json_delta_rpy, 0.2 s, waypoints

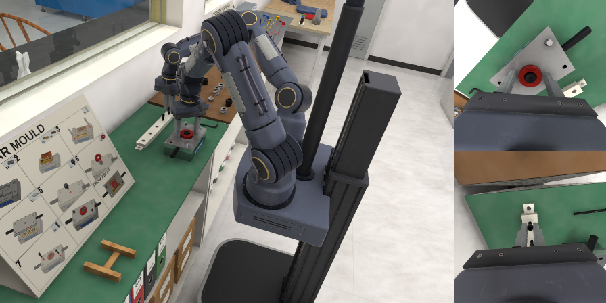R 533 -189 46, 0 1 -100, -100 0 0, 12. L 393 -24 62, -1 1 -100, 71 71 0, 61. Base. Camera 45 984 724, 16 -81 -56, -95 -27 13

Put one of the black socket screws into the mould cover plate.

{"right": {"position": {"x": 0.1, "y": -0.5, "z": 7.5}, "grip": 0.00}, "left": {"position": {"x": 0.4, "y": 1.0, "z": 5.8}, "rotation": {"roll": -0.1, "pitch": 0.0, "yaw": 0.0}}, "base": {"forward": 0.0, "left": 0.1, "turn_left": 0.0}}
